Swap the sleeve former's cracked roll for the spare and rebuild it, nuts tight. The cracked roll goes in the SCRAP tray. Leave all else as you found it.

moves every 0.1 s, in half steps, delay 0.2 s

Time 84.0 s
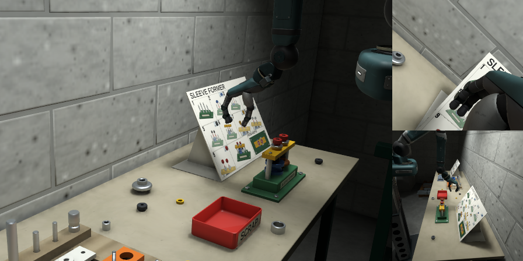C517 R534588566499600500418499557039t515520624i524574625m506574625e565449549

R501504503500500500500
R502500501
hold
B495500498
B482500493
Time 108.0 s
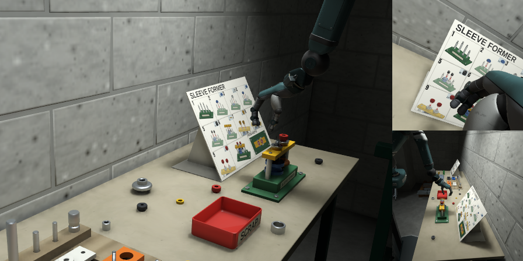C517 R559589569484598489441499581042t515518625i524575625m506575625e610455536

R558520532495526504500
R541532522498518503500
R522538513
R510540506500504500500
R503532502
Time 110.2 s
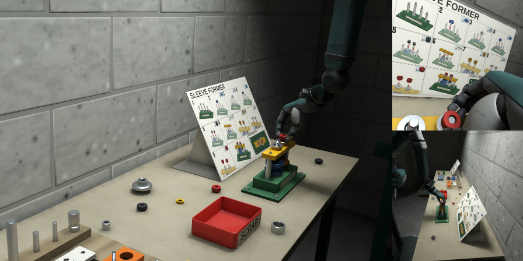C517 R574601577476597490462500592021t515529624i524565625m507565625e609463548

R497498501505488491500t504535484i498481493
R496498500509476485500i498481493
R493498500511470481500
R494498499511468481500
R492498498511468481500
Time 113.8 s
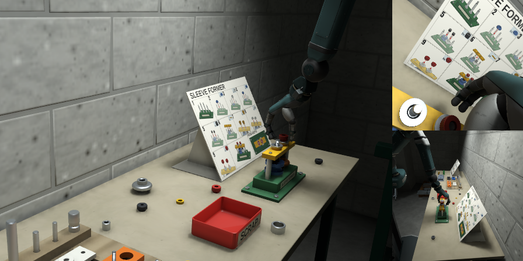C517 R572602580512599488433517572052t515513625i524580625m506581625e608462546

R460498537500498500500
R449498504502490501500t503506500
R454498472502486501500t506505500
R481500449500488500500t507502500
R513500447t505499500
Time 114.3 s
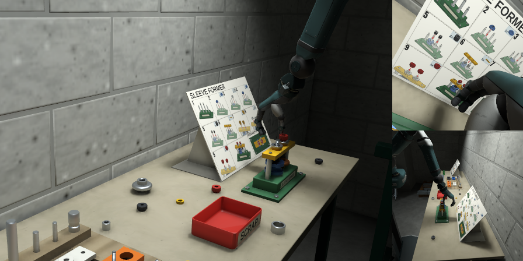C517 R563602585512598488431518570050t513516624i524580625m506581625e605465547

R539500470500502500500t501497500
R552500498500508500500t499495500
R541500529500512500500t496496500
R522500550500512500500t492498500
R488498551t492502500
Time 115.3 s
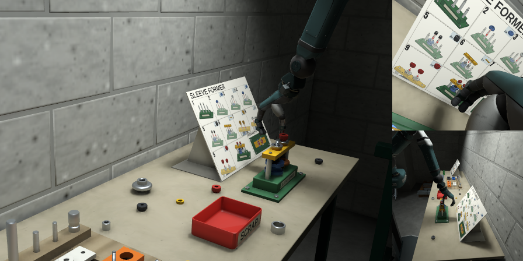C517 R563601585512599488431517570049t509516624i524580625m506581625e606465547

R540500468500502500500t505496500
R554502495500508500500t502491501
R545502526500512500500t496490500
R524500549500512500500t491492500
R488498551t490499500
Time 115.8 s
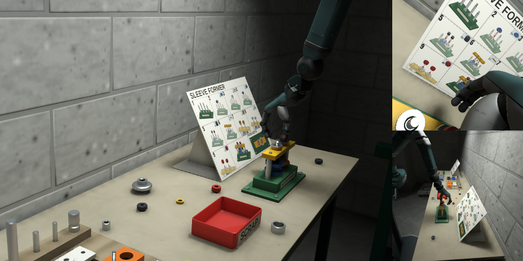C517 R571601581512598487433517572054t523511625i524580625m506581625e608462546

R458498536500498500500t493505500
R447498503500490500500t498507500
R453498474500488500500t503508500
R481500454500490500500t509505500
R511502446500494500500t512500501
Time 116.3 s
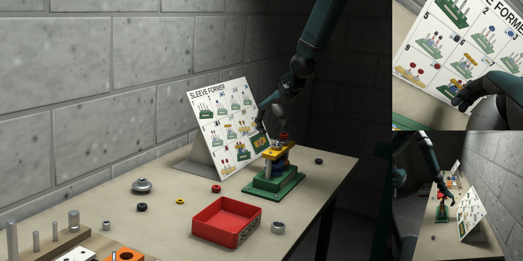C517 R564601587512598487432518571053t504512623i524580625m506581625e607465548

R539502465500502500500t509496501
R556502496500510500500t504491501
R545500529500512500500t499491501
R523500548500512500500t494494501
R487498550t493500500
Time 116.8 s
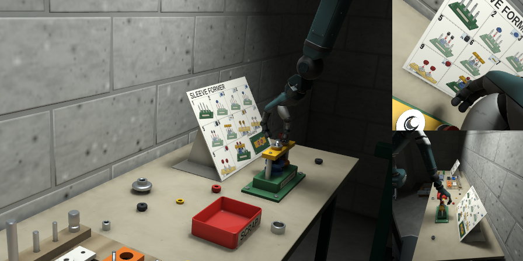C517 R571601581512598487433518572055t523511624i524580625m506581625e608462546

R460498537502498501500t494506500
R448498506502490501500t498510500
R451498476500488500500t505511500
R478498455500490500500t510509501
R511500446500494500500t514502501
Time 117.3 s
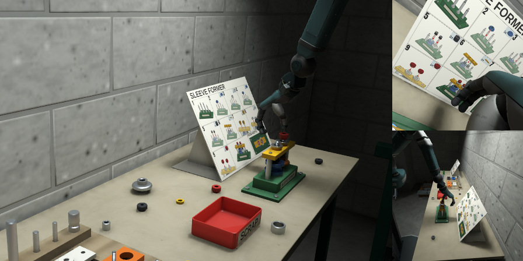C517 R564601587512598488432517571055t503511623i524580625m506581625e607464548

R540500468500502500500t508498501
R555500493500508500500t504494501
R541500501500508500500t499494500
R523502497t494495500
R508500495t494497500
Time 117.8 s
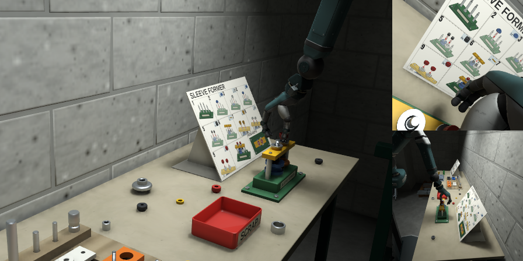C517 R570600579512598487432517571051t522515625i524580625m506581625e608461545

R502500497t496499500
hold
hold
R502500529500506500500
R498498555500510500500
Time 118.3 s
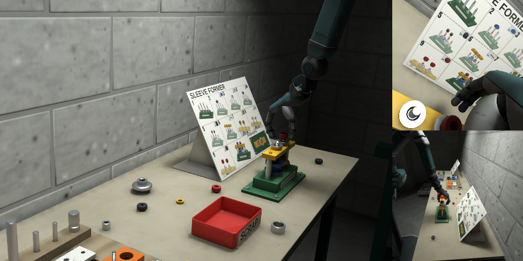C517 R572601578512598487432518571053t516513624i524580625m506581625e609461545

R481498556500506500500
R459498538502498501500t500505500
R446500501502490501500
R448500467500486500500t505506500
R476500442500488500500t507502500
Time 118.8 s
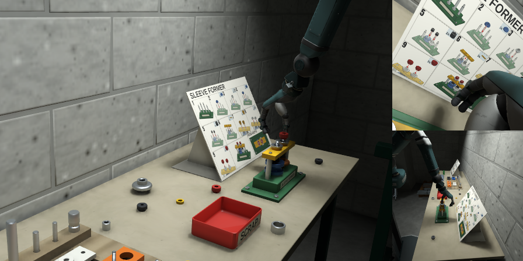C517 R565600587512599488433517572051t510514624i524580625m506581625e607464547

R510498441500492500500t504499500
R540498472500502500500t500498500
R554500511500512500500
R542502539500516500500
R523500551500512500500t495500500
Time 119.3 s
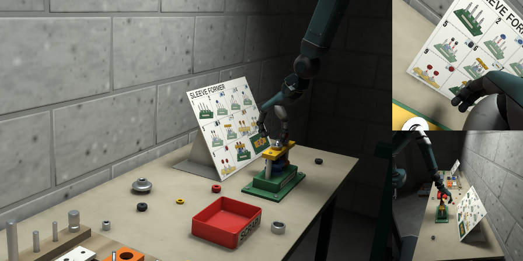C517 R568600579512599488431517570052t520513624i524580625m506581625e607462544

R489500549t495505500
R461500535500498500500
R446500501500490500500t502506500
R450500466500486500500t504503500
R478500443500486500500
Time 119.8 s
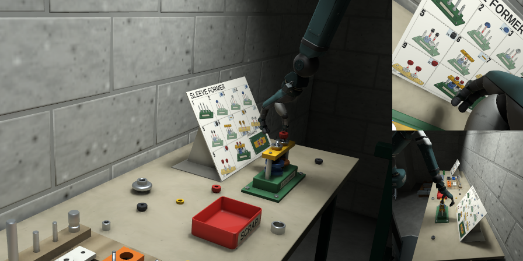C517 R565600587512598487433517572050t512515624i524580625m506581625e607464547

R509500442t502499500
R537500473500502500500t501498500
R553500506500510500500t500498500
R542500511500510500500
R524500498
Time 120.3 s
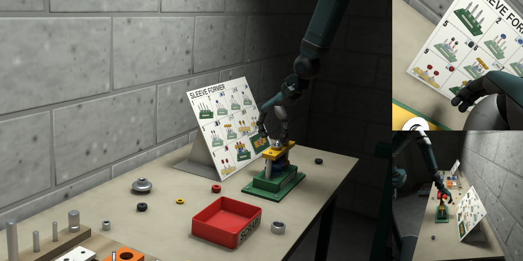C517 R568601578512598488431517570053t517513624i524580625m506581625e607462544

R510500494
hold
hold
hold
R506498494510500511500t500505500i500495500m500495500
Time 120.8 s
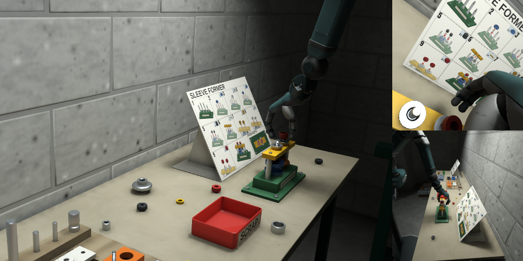C517 R572600578512598488432517571052t515513624i524580625m506581625e609461545

R510494487519500518500
R513492487518500517500t500505500i500495500
R510492492512500512500t500504500i500496500m500496500
R504496498506500506500t500504500i500496500m500496500
R500498500i500496500m500496500
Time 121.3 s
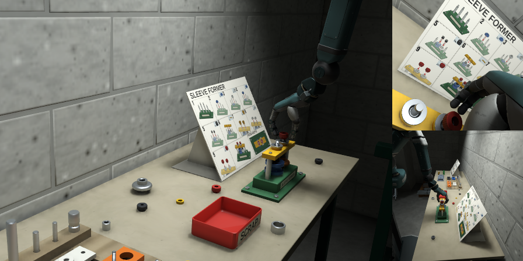C517 R573599577501600499431502573041t515519624i524574625m506575625e609460544

Rt500504500i500496500m500496500
Rt500504500i500496500m500496500
Rt500504500i500496500m500496500
Rt500504500i500496500m500496500
Rt500504500i500496500m500496500
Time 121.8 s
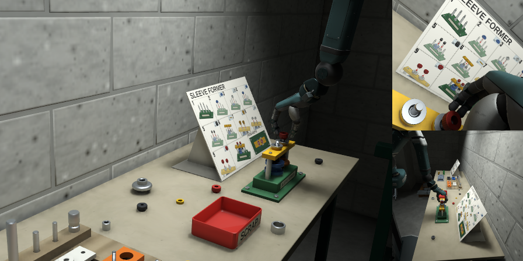C517 R573599577500600500431500573029t515524624i524568625m506569625e609460544

Rt500504500i500496500m500496500
Rt500504500i500498500m500496500
Rm500499500
Rt501511497i499495498m500496498
R500498500t501519493i499491497m500492496
R500488500t502521493i498490497m499491496
R498474499t502521493i498489497m499490496
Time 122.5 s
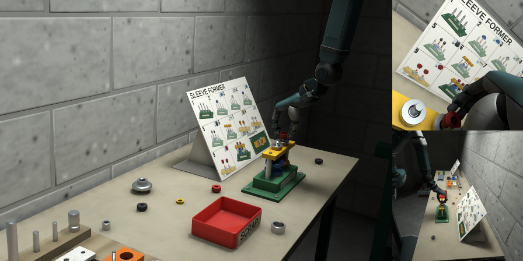C517 R573599577500600500431500573021t516529624i524564625m506565625e609460544

R496462495
R492454490502496501500
R482458480500492500500
R468470467500488500500
R451486450500482500500
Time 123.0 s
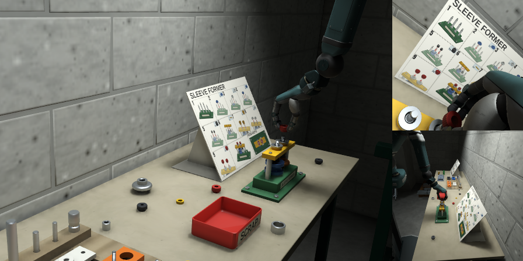C517 R572592576500600500430500572020t516530624i523564625m506564625e613455539

R438500436500476500500
R430510426500474500500
R428520422500474500500
R428530425500474500500
R432542427500476500500
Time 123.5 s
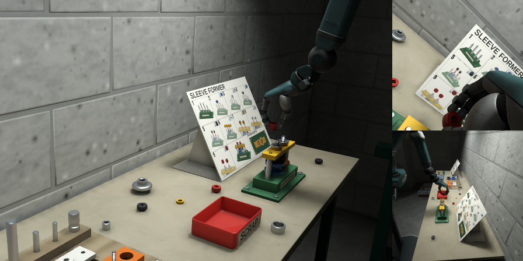C517 R558589561500600500418500557020t516530624i523564625m506564625e607454530

R438556433499478502500
R443568439499482502500
R454580447499486502500
R463588457499488502500
R473596470500492500500
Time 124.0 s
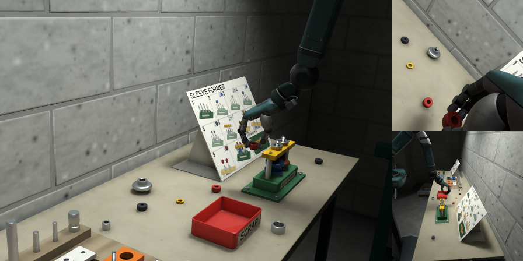C517 R544601545500600500409500541020t516530624i523564625m506564625e594463527

R482598480500494500500
R489590487
R495576492t501520494
R499556497
R501538498
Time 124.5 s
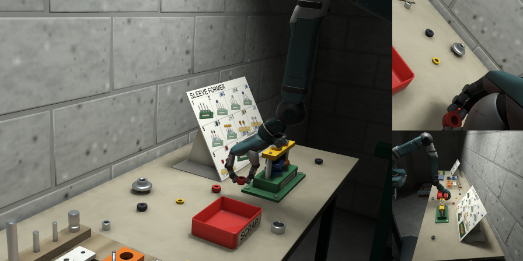C517 R538627538501600500406501534020t516530624i523564625m506564625e576488529

R501524498
R500516500
hold
R500502500
hold
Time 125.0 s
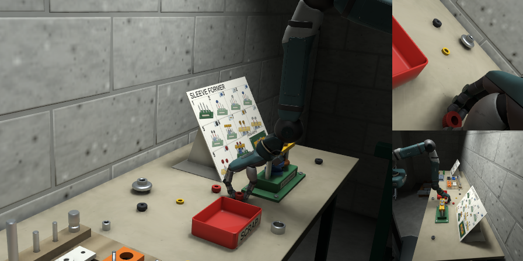C517 R538635538500600500406500534019t515530624i523564625m506564625e573494529

hold
R500502500t501510497i499494498m500495498
Rt500501500i500499500m500499500
Rt500498500i500502500m500502500
R500496500t500497500i500505500m500504500
R501482498t500490500i500511500m500511500
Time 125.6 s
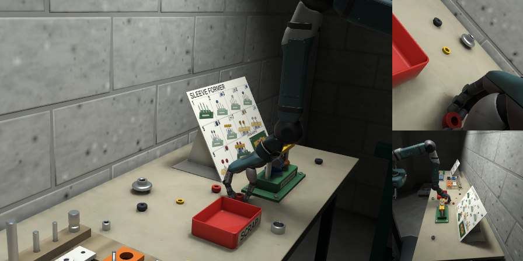C517 R538635538500600500406500534023t515527624i524565625m506565625e573495529

R500462500t500483500i500517500m500518500
R502434501t500487500i500513500m501513500
R504414505
R512400512
R519396518503502499500
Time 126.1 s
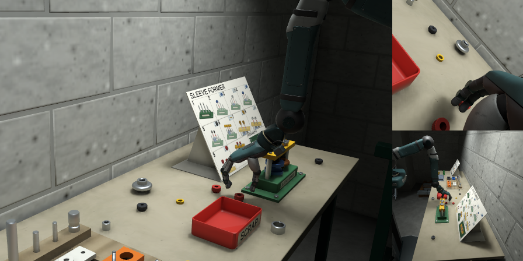C517 R538623538500600500406500534055t515512624i524582625m506582625e578483528

R529400529503504499500
R539408540504506498500
R549420550505508496500
R559432561506510497500
R568450570508512495500
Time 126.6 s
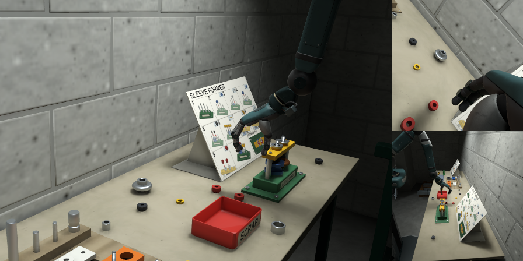C517 R546598547501600503408500538056t515511624i524582625m507582625e596461527

R574466576508514495500
R575480577508516495500
R572492575508514495500
R558510560508512495500
R540528542505508496500
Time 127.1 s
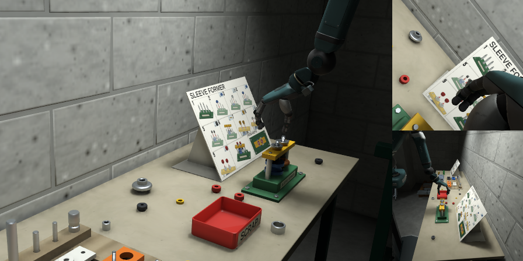C517 R564589565505599509413500549056t515511624i523582625m507582625e611453532

R522550525
R511564513
R506562506
R502552504
R502538501
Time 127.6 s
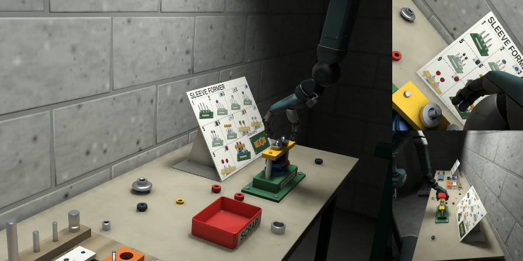C517 R570600570508599511415501552056t515511624i523582625m507582625e606459540

R500524500
R500512500
hold
hold
hold
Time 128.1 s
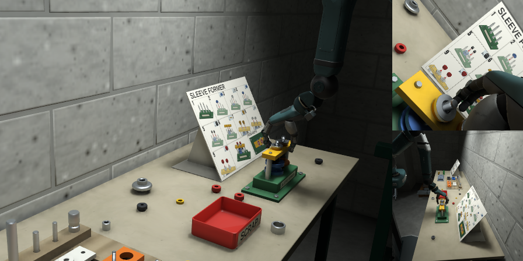C517 R570607571507599511415500552056t515511624i523582625m507582625e601467545

Rt501506500i500495500m500495500
R500502500499502502500
Rt500505500i500495500
R502502501500500500500t500504500i500495500m500496500
Rt500504500i500495500m500496500
R500500500t500504500i500495500m500496500
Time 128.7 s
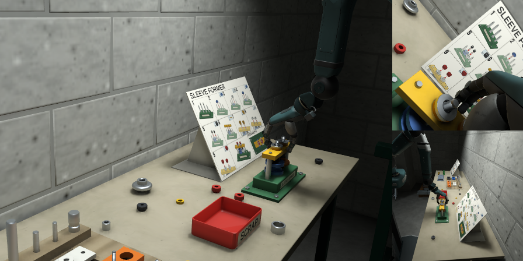C517 R570608571507599511415500553045t515517624i523576625m507577625e601468546

Rt500504500i500501500m500496500
Rt500500499i500499500m500500501
Rt501514497i499492498m500494498
Rt502528492i499484496m499487495
Rt504537487i498480495m499481493
R500496500m499483494
R500486500t504536487i498480495m499482494
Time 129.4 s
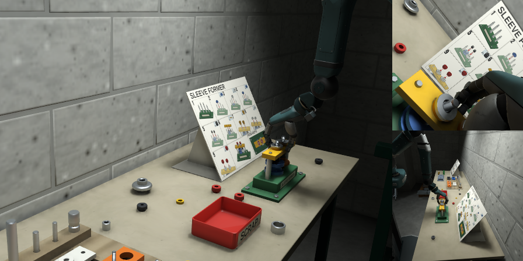C517 R570608571507599511415500553036t515522624i524573625m506573625e601468546

R500470500
R500444500
R502426501
R505416508502502501500
R509426517500506500500
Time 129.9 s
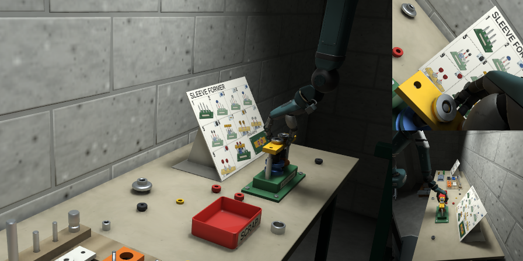C517 R570599571507599511415500553036t516522624i524573625m506573625e606460540

R516448535500510500500
R526470555500516500500
R535484579500520500500
R544492594500524500500
R551500602500526500500
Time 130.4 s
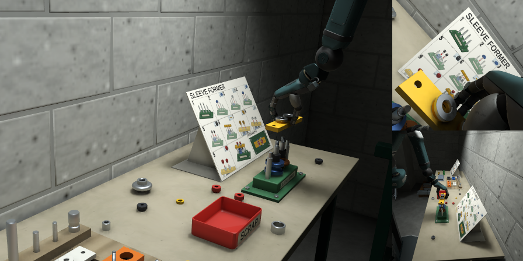C517 R574588582508599510421500562036t516522624i524572625m506572625e617453538

R553506603500524500500
R551516602503522499500t502537486
R549526599503520499500
R547542593502518501500
R545554585502518501500
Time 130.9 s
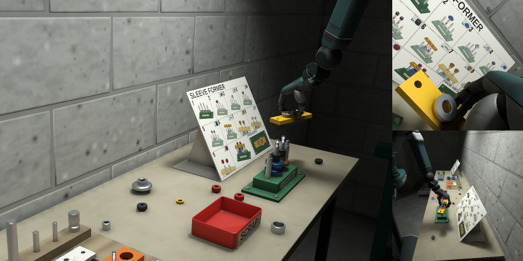C517 R586592608510599508436500577036t515522624i524572625m506572625e621459551

R539570572500514500500
R532582561503510499500
R524592547503508499500
R518598532
R512594519502504501500
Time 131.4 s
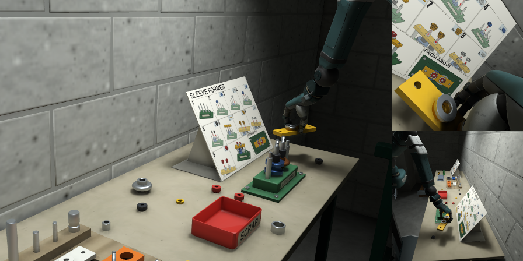C517 R594612625511599507446500584036t515522624i524572625m506573625e621478569

R507584509
R501562503
R501542498
R499524497
R501512498
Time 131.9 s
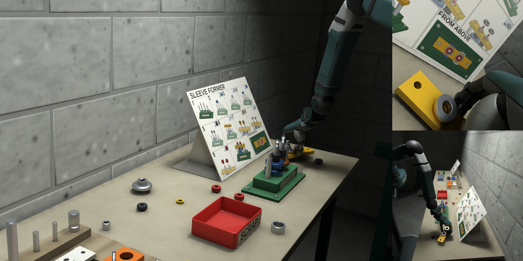C517 R596633628511599507447500585036t515522624i524572625m506573625e619496577

R500502500
hold
hold
R501500498t502529491i499485496m500487495
R501502498t501510498i500495499m500495499
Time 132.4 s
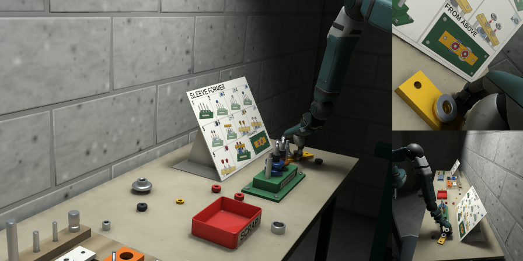C517 R596635628511599507447500585036t515522624i524572625m506573625e618498578

Rt500499500i500501500m500501500
R499498497t500497500i500503500m500503500
R499484497t500495500i500505500m500504500
R499464497t500488500i500511500m500511500
R499440497t500491500i500508500m500508500
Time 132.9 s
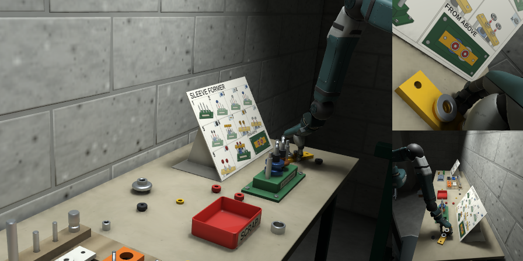C517 R596635628511599507447500585042t515519624i524575625m506576625e618498578

R499420497t500495500i500503500m500503500
R496408491
R492402482497498501500t500501500
R486402469497498501500
R481408458498498503500
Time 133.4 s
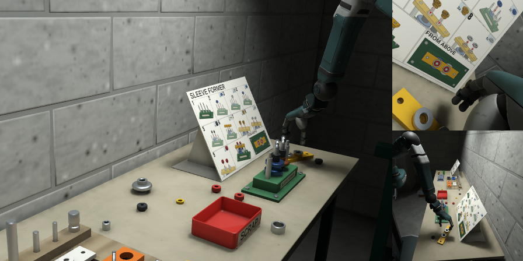C517 R595616627511599507447499585058t515510624i524583625m506583625e620484572

R474420443498496503500
R469432431495494504500
R464446420495492504500
R460458414495492504500
R456472409494490506500
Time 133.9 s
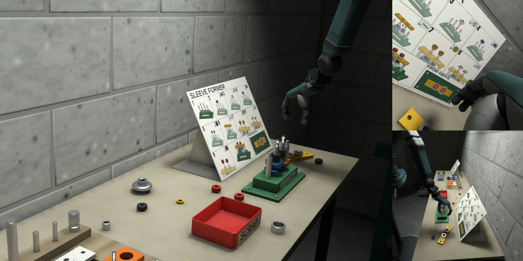C517 R589594610507600506443499582057t515511624i524583625m506582625e622461554

R454482405494490506500
R452492404494488506500
R456498406494488506500
R460508418495488504500
R468518437495490504500
